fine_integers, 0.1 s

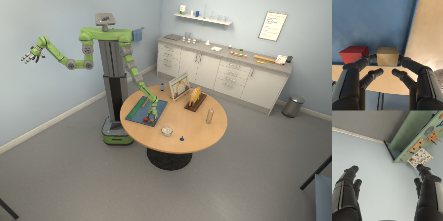R 267 -712 565, 24 -66 -71, 94 -3 34, 126, tips 18 -74 147, 18 74 147, -18 74 147, -18 -74 147. L 529 491 47, 24 -9 -97, 32 95 0, 40, tips 18 27 147, 18 -28 146, -18 -17 144, -18 18 144. Base. Camera 2004 537 1332, -79 6 -61, 3 100 6
26748,-71218,56467,18178,15455,-3420,12610,1842,-7388,14665,1842,7368,14672,-1842,7368,14672,-1842,-7370,14671,52870,49131,4655,4736,28468,-670,3974,1829,2736,14659,1842,-2838,14644,-1842,-1726,14411,-1842,1802,14374,0,0,0

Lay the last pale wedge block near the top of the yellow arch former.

26744,-71208,56478,18172,15445,-3414,12610,1842,-7381,14669,1842,7362,14675,-1842,7362,14674,-1842,-7362,14674,52865,49118,4786,4734,28465,-668,2390,1829,1036,14059,1842,-338,13744,-1842,-326,13811,-1842,402,13874,7,-5,-1
